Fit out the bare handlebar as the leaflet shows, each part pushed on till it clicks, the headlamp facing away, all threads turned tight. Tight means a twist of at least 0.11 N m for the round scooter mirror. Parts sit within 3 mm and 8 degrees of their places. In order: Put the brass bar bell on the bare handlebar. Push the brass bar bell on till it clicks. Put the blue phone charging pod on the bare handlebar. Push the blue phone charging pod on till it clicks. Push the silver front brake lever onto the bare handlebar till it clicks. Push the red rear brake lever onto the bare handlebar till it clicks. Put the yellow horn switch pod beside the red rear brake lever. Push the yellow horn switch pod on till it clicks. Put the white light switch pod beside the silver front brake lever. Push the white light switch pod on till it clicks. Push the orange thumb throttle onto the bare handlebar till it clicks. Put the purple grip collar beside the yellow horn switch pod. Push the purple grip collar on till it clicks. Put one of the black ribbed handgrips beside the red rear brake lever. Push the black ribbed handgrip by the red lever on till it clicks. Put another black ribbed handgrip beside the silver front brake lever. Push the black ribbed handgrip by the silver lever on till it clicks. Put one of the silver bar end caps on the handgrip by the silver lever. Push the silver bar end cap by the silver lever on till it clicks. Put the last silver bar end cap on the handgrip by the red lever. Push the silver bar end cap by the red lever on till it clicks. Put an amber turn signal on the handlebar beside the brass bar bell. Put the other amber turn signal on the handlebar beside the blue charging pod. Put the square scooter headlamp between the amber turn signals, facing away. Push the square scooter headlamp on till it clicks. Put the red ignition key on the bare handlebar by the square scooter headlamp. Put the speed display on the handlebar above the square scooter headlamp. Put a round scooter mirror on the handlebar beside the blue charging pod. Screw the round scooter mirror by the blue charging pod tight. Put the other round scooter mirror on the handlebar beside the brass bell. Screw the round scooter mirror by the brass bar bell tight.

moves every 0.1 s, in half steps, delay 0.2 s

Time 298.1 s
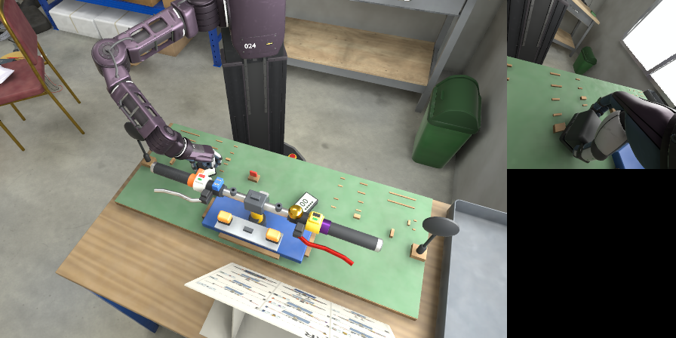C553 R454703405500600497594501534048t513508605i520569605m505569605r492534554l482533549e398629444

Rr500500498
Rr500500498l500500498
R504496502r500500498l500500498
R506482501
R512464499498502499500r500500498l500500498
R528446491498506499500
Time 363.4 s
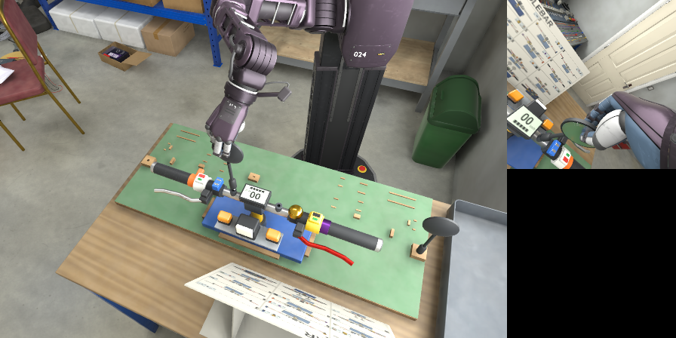C553 R480632362478597510456499410009t512527605i519548606m505549605r491536547l482535543e483596445

R504506502
hold
R500506500
hold
hold
R502506501
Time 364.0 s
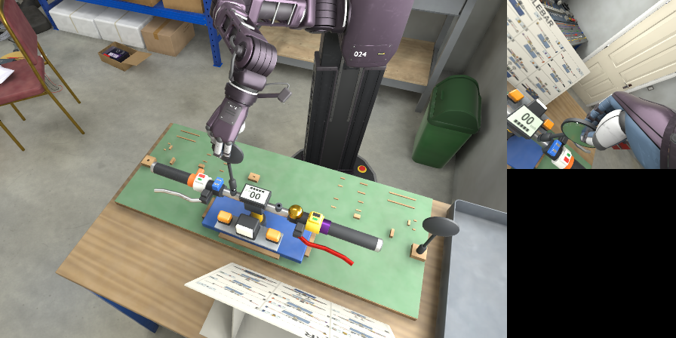C553 R480632362478597509456499410009t512527605i519548606m505549605r491536547l482535543e483596445

hold
hold
R502502501
R502496501
R502492501
R502488501
R504488502
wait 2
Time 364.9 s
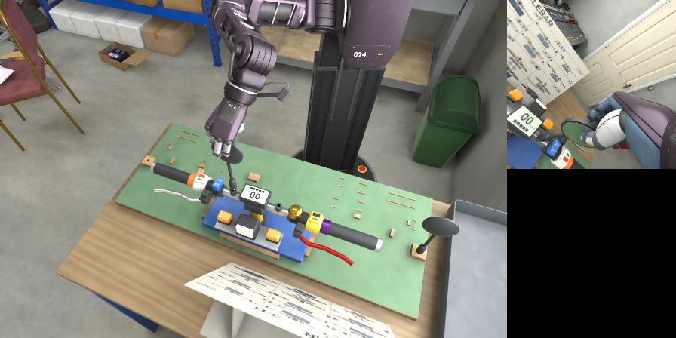C553 R480632362479597510456499410009t512527605i519548606m505549605r491536547l482535543e483596445

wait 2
R500500500
R498502499
R498502499
hold
R502500501
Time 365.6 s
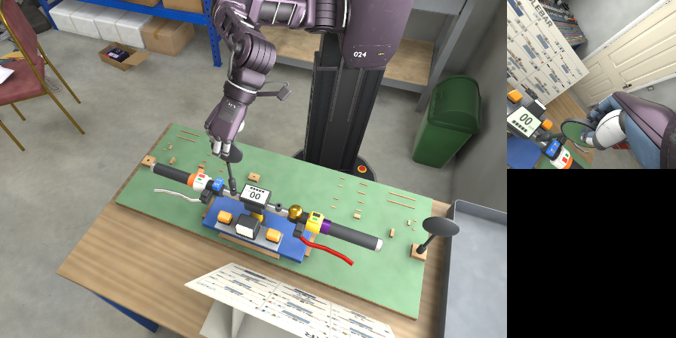C553 R480631362478597510456499410009t512527605i519548606m505549605r491536547l482535543e483596445

hold
hold
hold
R503498504
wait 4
R504500502
R504504502
R504506502
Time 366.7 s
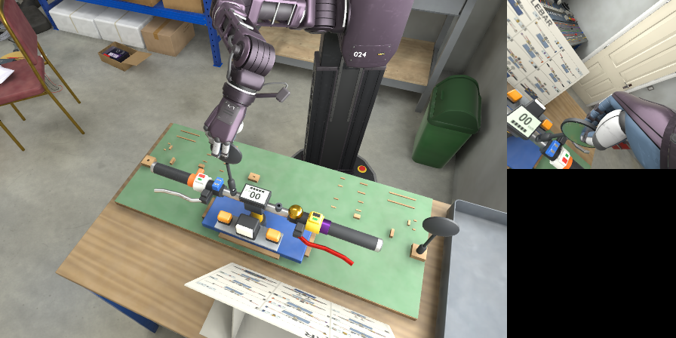C553 R479632362478597510456499410009t512527605i519548606m505549605r491536547l482535543e483596445

R502504501
R502504501
hold
R503500504
hold
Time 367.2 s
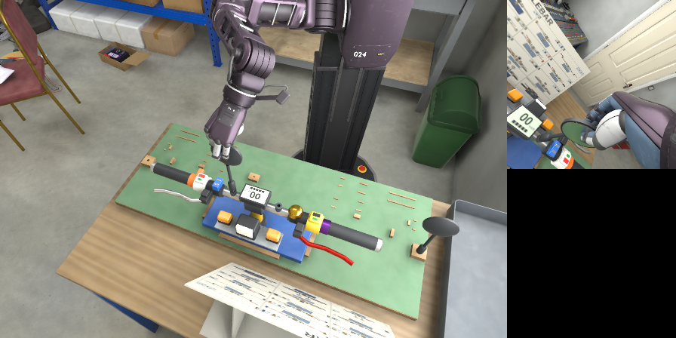C553 R479633362478597510456499410009t512527605i519548606m505549605r491536547l482535543e483597444

hold
hold
R505500503499502502500
R507502503498504504500e502496501
R506502505499508502500e504492500
R503500504500516500500
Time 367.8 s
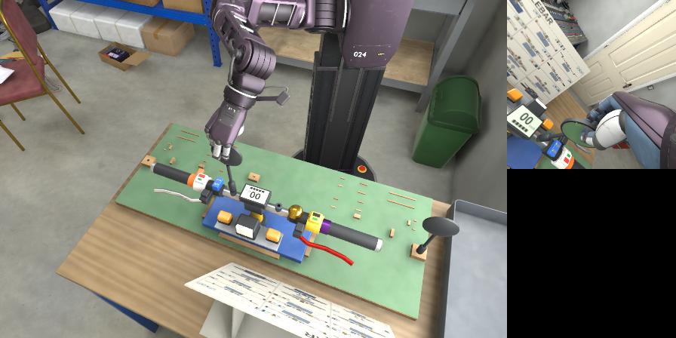C553 R480634362478597510455499410009t512527605i519547606m505549605r491536547l482535543e483597445

R501500503500530500500
R502500501500542500500t504519494i499487495e530480474
R502500501500552500500e547464467
R502500501500554500500e556456465
R502498501499536502500
